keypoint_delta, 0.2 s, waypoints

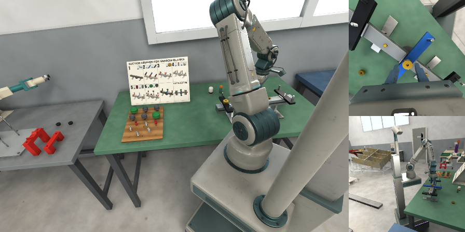R 409 512 775, 0 100 0, -65 0 -76, 43. Base. Camera 1451, -6 63 77, 100 9 0

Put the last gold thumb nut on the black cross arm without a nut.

R510483523496499504505499497 B500500500
